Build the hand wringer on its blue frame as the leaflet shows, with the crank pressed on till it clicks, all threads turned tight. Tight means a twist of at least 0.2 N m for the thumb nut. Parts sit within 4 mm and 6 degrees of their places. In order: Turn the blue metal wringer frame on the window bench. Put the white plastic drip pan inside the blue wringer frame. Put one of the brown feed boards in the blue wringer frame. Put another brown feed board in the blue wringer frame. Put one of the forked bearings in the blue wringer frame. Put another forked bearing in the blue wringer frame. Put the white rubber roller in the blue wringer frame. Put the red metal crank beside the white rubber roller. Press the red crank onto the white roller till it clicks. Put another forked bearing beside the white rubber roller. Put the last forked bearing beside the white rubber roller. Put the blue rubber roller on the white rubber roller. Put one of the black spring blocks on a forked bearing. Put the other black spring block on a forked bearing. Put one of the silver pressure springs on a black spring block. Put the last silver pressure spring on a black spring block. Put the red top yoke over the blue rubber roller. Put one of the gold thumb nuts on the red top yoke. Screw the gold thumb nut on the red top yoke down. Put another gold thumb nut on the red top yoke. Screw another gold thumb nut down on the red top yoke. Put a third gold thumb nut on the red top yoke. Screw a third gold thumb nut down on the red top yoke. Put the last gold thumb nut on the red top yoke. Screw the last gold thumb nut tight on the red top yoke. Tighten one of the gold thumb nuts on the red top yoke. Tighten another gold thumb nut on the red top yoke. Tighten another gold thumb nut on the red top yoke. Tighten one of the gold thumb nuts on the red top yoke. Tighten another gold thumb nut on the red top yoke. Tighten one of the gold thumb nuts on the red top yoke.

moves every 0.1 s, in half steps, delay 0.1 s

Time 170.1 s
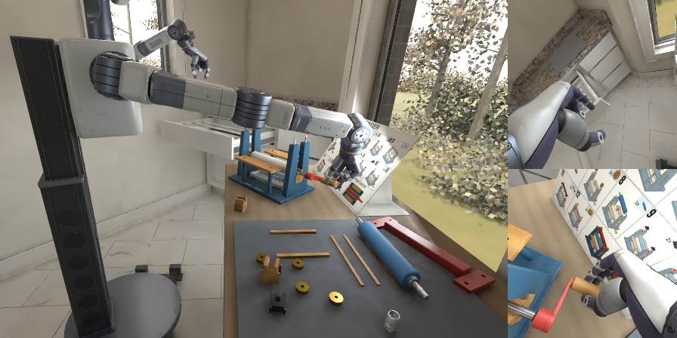C521 R573588465455590502570534563018t515528624i523561626m506561625r490543556l478542551e500524429 L435510601500600500424500435026t515481624i515425625m506457574r490459566l478461560e342493607

R498498501
R497498500
R496498501
R497500500
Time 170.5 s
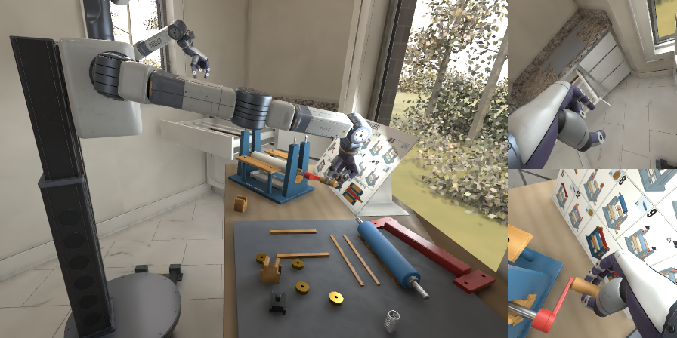C521 R572588465455590502570534563018t515528624i523561626m506561625r490543556l478542551e500524427 L435510601500600500424500435026t515481624i515425625m506457574r490459566l478461560e342493607

R498502501
R498502504
R495500509
R492498509
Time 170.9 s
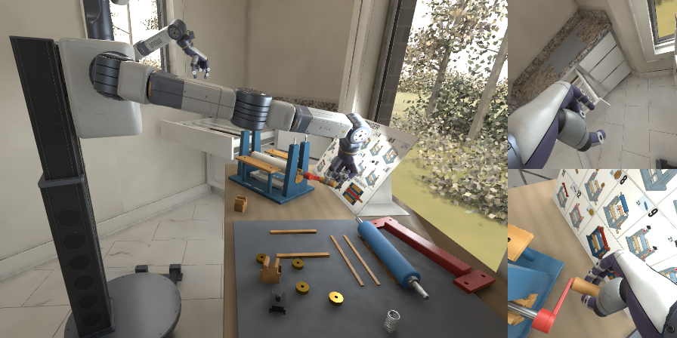C521 R572588466455589502570534563018t515528624i523561626m506561625r490543556l478542551e500524426 L435510601500600500424500435026t515481624i515425625m506457574r490459566l478461560e342493607

R490498510
R492498506
hold
hold
